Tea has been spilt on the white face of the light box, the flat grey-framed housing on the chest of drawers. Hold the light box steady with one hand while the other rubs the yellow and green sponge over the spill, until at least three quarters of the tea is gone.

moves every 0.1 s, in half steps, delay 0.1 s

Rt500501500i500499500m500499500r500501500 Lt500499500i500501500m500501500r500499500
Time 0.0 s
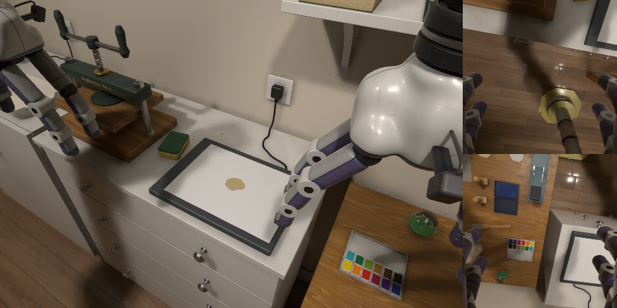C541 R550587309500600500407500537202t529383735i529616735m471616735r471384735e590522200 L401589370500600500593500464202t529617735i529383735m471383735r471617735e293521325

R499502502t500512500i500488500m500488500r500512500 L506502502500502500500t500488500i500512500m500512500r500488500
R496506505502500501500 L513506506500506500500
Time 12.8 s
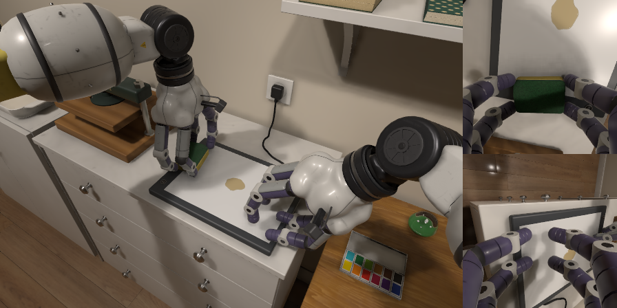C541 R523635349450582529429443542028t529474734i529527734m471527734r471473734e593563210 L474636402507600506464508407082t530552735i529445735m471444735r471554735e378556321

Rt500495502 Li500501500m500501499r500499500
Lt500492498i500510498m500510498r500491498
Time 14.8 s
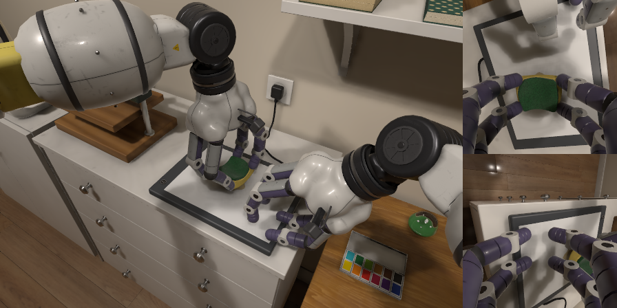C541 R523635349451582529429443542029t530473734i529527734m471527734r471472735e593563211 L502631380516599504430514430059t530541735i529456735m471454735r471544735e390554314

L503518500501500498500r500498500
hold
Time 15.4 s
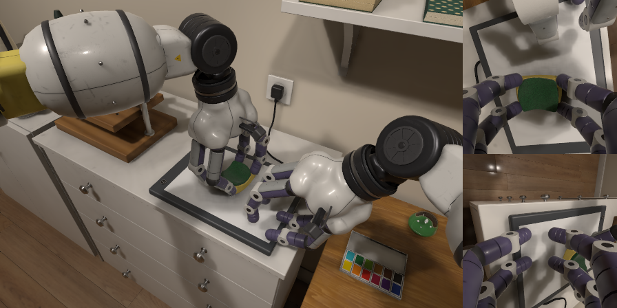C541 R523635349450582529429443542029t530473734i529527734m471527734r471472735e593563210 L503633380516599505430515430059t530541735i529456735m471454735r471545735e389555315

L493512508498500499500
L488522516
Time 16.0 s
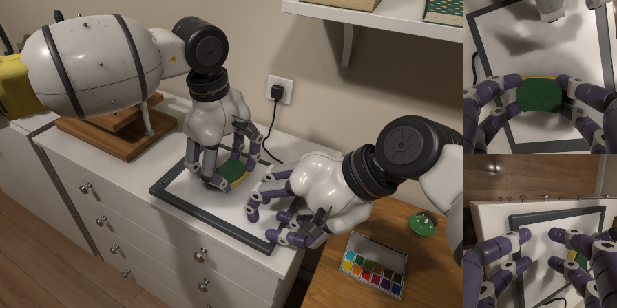C541 R523635349450582529429443542029t529473734i529527734m471527734r471472735e593563211 L498636385517598504430515430061t530541735i529455735m471453735r471545735e387557316

L497504468503500500500
L521504452
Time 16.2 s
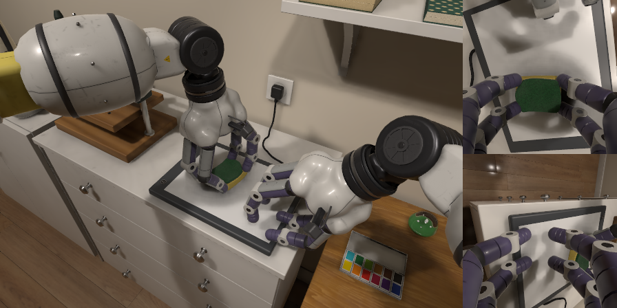C541 R523635349451582529429443542029t529473734i529527734m471527734r471472735e593563210 L498636382517598506430516430061t530541735i529455735m471453735r471545735e382557319

L542504449
L553502458
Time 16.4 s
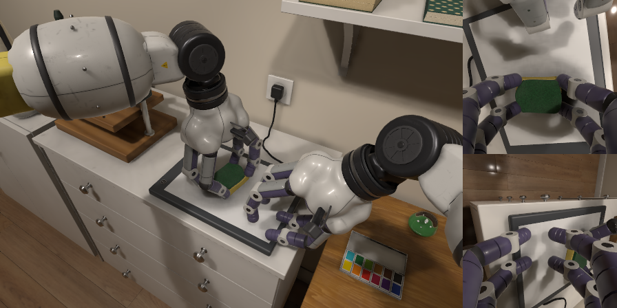C541 R523635349450582529429443542029t529473734i529527734m471527734r471472735e593563211 L502636378517598506430516430061t530541735i529455735m471453735r471545735e383556319

L546504484
R500510500r500499500 L532504509
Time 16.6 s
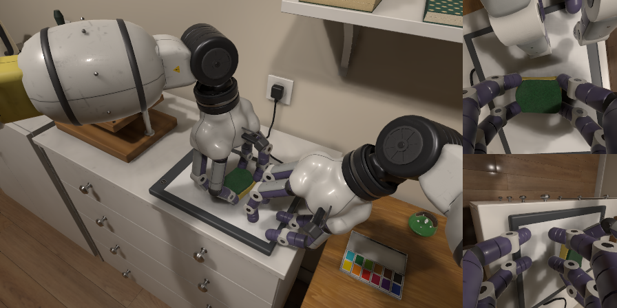C541 R523635349450582529429443542029t529473734i529527734m471527734r471472735e593563211 L507636375517598505430516430061t530541735i529455735m471453735r471545735e389557315

L504504535
L482504551
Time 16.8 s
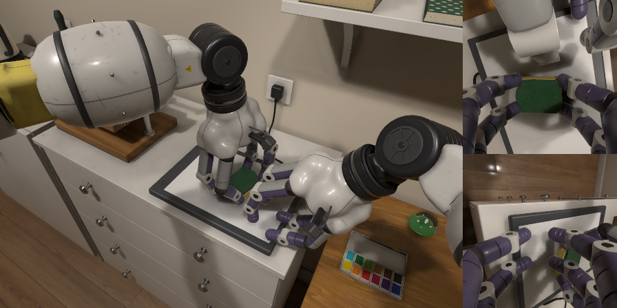C541 R523635349450582529429443542029t529473734i529527734m471527734r471472734e593563211 L507636379517599504430515430061t530541735i529455735m471453735r471545735e395557311

Rt500492503 L460504555
L449504543
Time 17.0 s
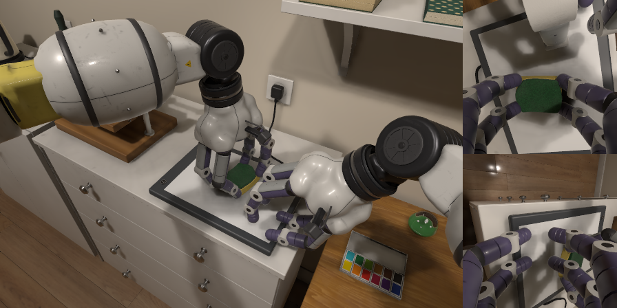C541 R523635349450582529429443542029t529473734i529527734m471527734r471472734e593563211 L503636384517598504430515430061t530541735i529455735m471453735r471545735e394558311

Rr500499501 L455504521
Rt500492503 L469504496
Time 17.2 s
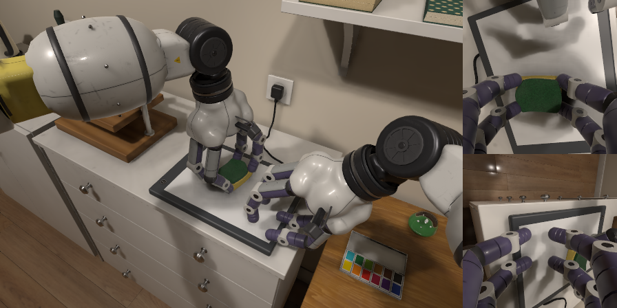C541 R523635349450582529429443542029t529473734i529527734m471527734r471472734e593563210 L499636386517598505430516430061t530541735i529455735m471453735r471544735e387557316

L497504468
L518504452i500503500
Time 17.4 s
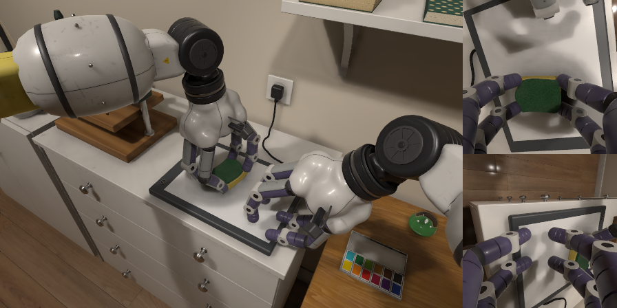C541 R523635349450582529429443542029t529473734i529527734m471527734r471472735e593563211 L498636382517598506430517430061t530541735i529455735m471453735r471544735e381557319

L541504451
L553504458
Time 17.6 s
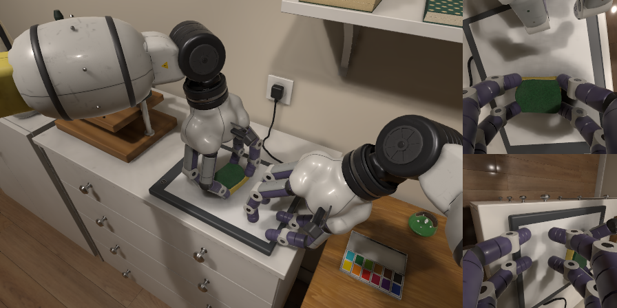C541 R523635349450582529429443542029t529473734i529527734m471527734r471472735e593563211 L501636378517598506430516430061t530541735i529454735m471453735r471544735e383556319

L547504483i500503499
Rr500499500 L529504509
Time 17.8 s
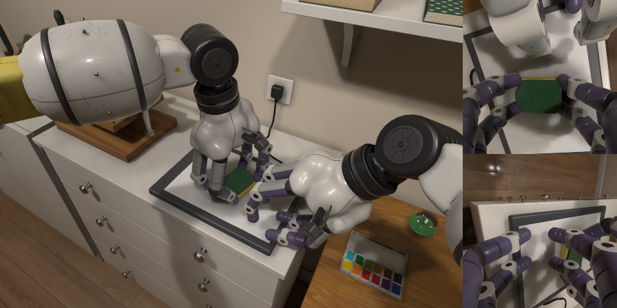C541 R523635349450582529429443542029t529473734i529527734m471527734r471472735e593563211 L507636375517598505430515430061t530541735i529455735m471453735r471545735e389557315

L495504527
L468504533
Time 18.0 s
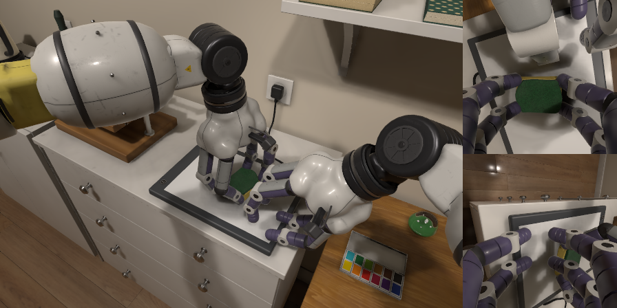C541 R523635349450582529429443542029t529473734i529527734m471527734r471472735e593563211 L507636377517599504430515430061t530541735i529454735m471453735r471545735e393557312

L464504529
hold
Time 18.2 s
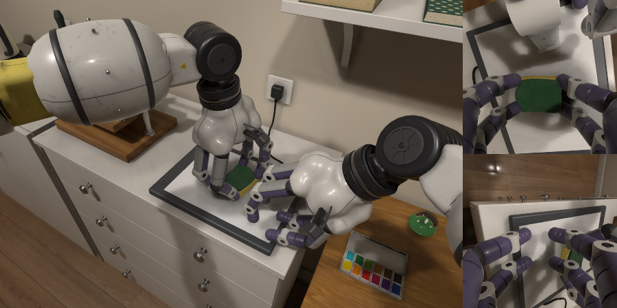C541 R523635349450582529429443542029t529473734i529527734m471527734r471472735e593563210 L503636380517598505430516430062t530541735i529454735m471453735r471545735e388557315

hold
hold
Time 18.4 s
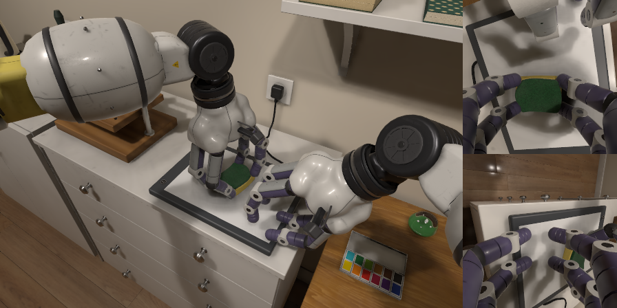C541 R523635349450582529429443542029t529473734i529527734m471527734r471472735e593563211 L503636380517598505430516430062t530541735i529454735m471453735r471545735e387557316

Rt500492502
L500504503
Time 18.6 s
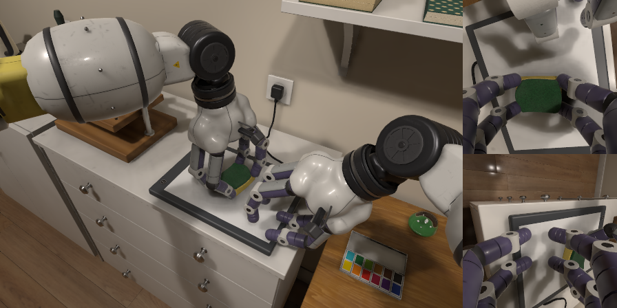C541 R523635349450582529429443542029t529473734i529527734m471527734r471472735e593563211 L503636380517598505430516430062t530541735i529454735m471453735r471545735e387557316

L500494503
L497482503
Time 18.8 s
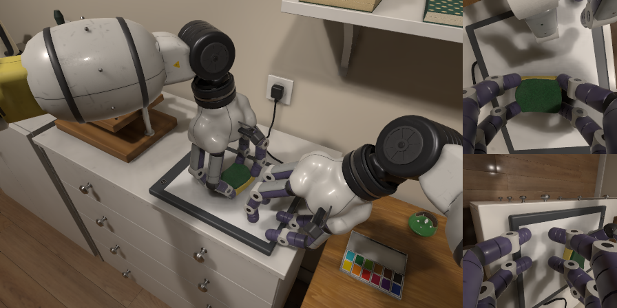C541 R523635349450582529429443542029t529473734i529527734m471527734r471472734e593563211 L503635380517598505430516430062t530541735i529454735m471453735r471545735e388557316

Rr500499500 L488464511500498500500
L476450519499496502500
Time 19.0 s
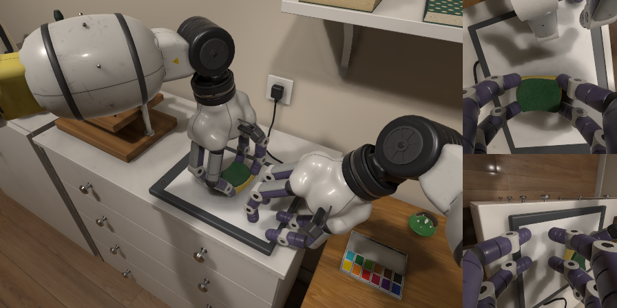C541 R523635349450582529429443542029t529473734i529527734m471527734r471472734e593563211 L501631382517598505431516430061t530541735i529454735m471453735r471545735e387555316

L453456536497492503500
L429474550499488504500
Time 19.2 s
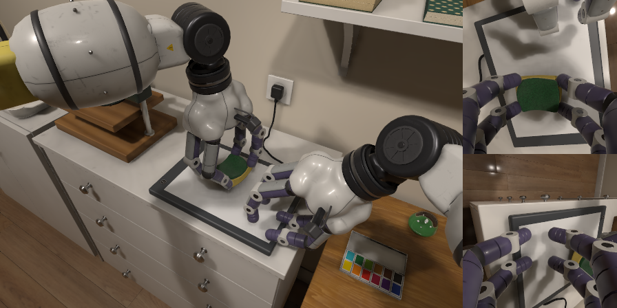C541 R523635349450582529429443542029t529473734i529527734m471527734r471472734e593563211 L495626386516599505433515427061t530541735i529454735m471453735r471545735e385552317

L416494559498484506500
Rt501492503 L412498561499482507500
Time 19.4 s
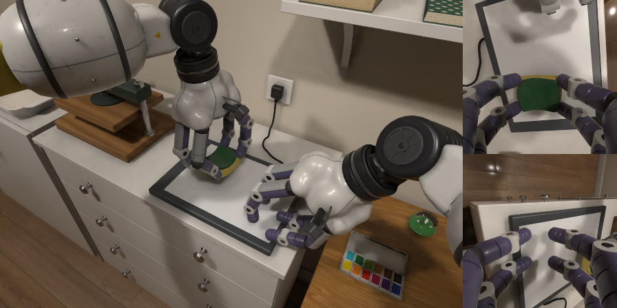C541 R523635349450582529429443542029t529473734i529527734m471527734r471472734e593563210 L488626390514599506436514424061t530541735i529454735m471453735r471545735e379551320

L414500558498480509500
L414500558498480509500
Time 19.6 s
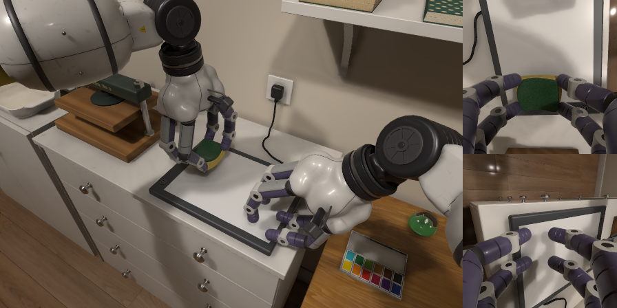C541 R523635349450582529429443542029t530473734i529527734m471527734r471472734e593563211 L479626396511599507441512420061t530541735i529454735m471453735r471545735e374551322

L417502558498482509500
Rr500500501 L423502555499484507500
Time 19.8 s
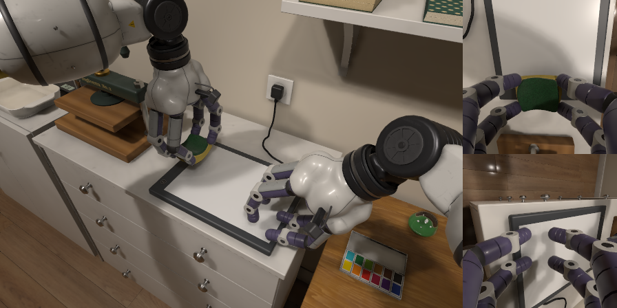C541 R523635349450582529429443542029t530473734i529527734m471527734r471472734e593563210 L468626404508600506448509415061t530541735i529454735m471453735r471545735e371551324

L431508551499486507500
L441518546500490506500
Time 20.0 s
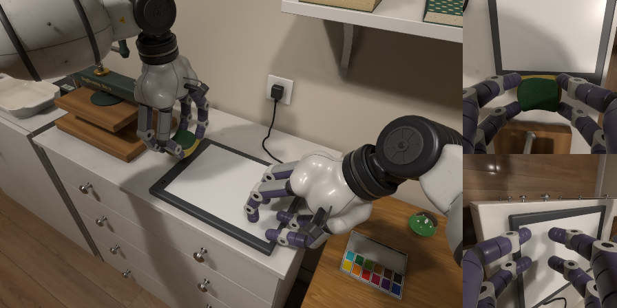C541 R523635349450582529429443542029t530473734i529527734m471527734r471472735e593563210 L462626407506600506451508413061t530541735i529454735m471453735r471545735e369551325

L456534538
Rt500492502 L471544530
